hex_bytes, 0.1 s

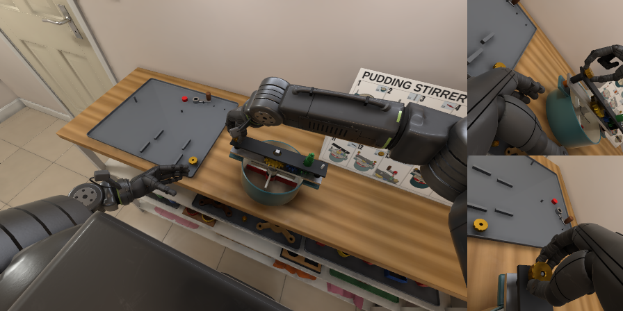R 11 432 379, 1 100 -2, -53 2 85, 19, tips 15 25 104, 20 56 104, 5 56 105, -8 33 51, -18 33 45. L -139 465 261, 99 3 -12, -10 -36 -93, 81, tips 13 10 103, 18 -89 104, 3 -90 105, -11 -90 102, -24 -88 86. Base. Camera 591, 0 81 59, 100 0 0

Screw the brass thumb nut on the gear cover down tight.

7FD8007FB800810A5FF39800800800800800800800800800800800800800800800800800800800800800000800800800800800800800800800800800800800800800800800800
